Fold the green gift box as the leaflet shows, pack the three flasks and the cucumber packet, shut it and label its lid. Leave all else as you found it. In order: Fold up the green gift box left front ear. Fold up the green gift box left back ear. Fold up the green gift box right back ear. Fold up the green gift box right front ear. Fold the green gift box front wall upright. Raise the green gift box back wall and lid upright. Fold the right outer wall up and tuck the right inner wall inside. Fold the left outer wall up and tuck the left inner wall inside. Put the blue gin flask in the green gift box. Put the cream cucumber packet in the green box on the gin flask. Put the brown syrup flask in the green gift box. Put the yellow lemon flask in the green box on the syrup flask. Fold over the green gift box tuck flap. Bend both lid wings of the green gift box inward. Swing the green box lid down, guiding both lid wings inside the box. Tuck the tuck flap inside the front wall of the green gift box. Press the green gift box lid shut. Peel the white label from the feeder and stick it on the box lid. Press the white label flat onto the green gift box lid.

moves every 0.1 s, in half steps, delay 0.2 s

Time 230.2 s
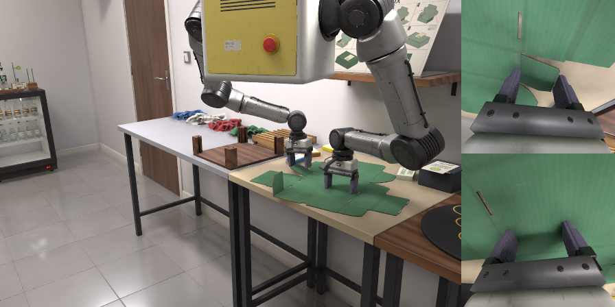C517 R593632574497600496422500562080e620572500 L565628623508600494422510561060e486550630

L499508498496500493500
L504498494489500487500
L507490489483500480500
L507478489481500475500
L509466489480500473500
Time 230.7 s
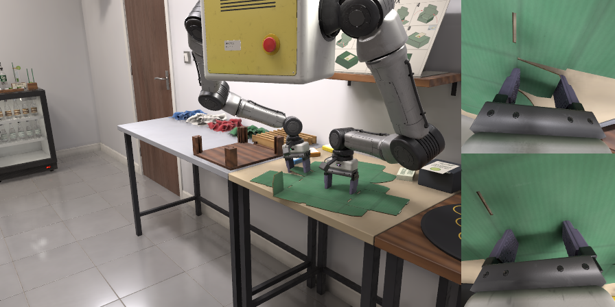C517 R593632574497600496422500562080e620572500 L565631623516598487423521560061e484552628

L514460485482500479500
L519458481487500485500
L526462477496500493500
L533470472503500501500
L541484465508500510500e549502502
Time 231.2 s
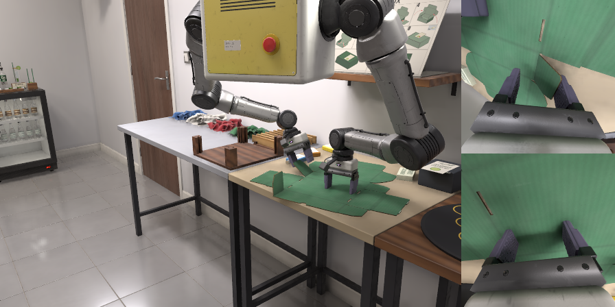C517 R593632574497600496422500562080e620572500 L569621619534590474429543556060e477551629

L544496462511500513500
L545512464512500517500
L541528465512500517500
L535538471511500515500
L522544478510500511500
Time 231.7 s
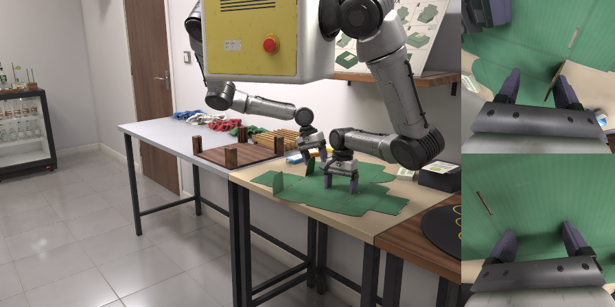C517 R593632574497600496422500562080e620572500 L581620610523596482425530559060e490553628

L510542486
L504534492501500502500
L499518498
L496504499500500500520
L489488493501500502500
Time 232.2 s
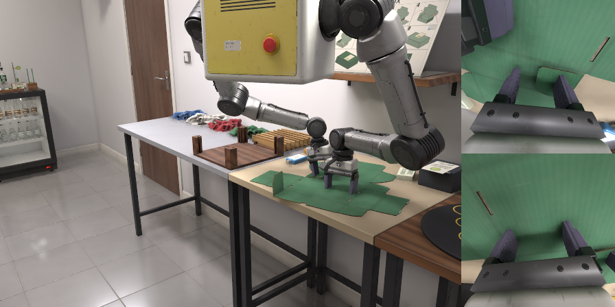C517 R593632574497600496422500562080e620573500 L586630606516598487423521560060e502557622

L479470482503500503500
R495516491 L467464471510500511500e490488514
R496508493497500503480 L456470464516500522500
R503490491498500501500 L452490453510500524500
R518468490503500497500 L449514443503500522500
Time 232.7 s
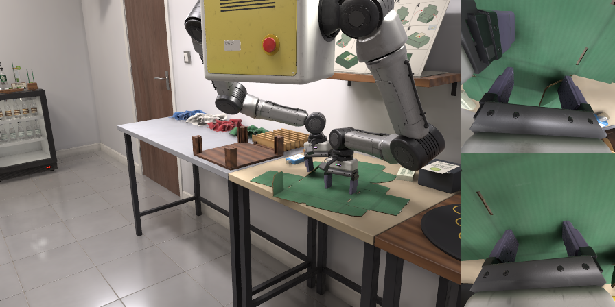C517 R593632574497600496422500562080e621572500 L580623601508600495422509561080e500555624

R550452498508500497500e545476483 L461536454499502515500
R582450504508498497500 L481546475496502508500
R600464509506498500500 L495538491
R600484509506500504500 L497526497
R600504502504500505500 L497520499
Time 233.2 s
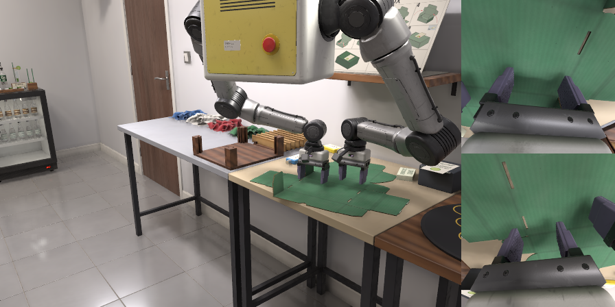C517 R605623574499600501421498561060e629568496 L572630591496600495422500562080e500559620

R593520494503500503500 L497518499
R563540492 L497520497
R528554495501500502500 L496522495
R506546498
R498528501 L496522495
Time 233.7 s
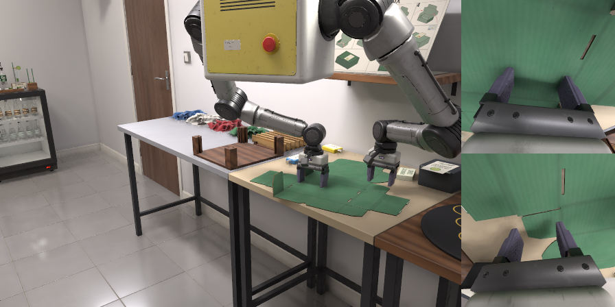C517 R627628574495600504421494561060e637562492 L571632591496600495422500562080e500560618

R487512506
R479504513
R481502513
hold
hold
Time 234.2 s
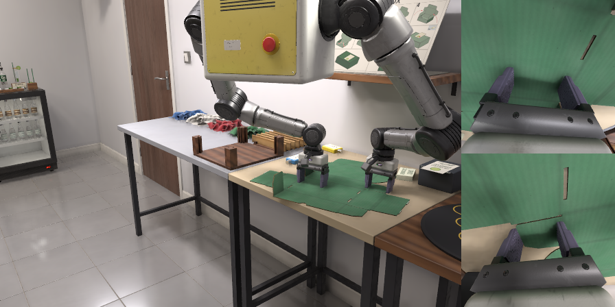C517 R626633575496600503421495562062e634564495 L571632591497600496422500562080e500560618

R487494506
R485486507
R482472510 L496522495
R479460513
R472456518504500505500
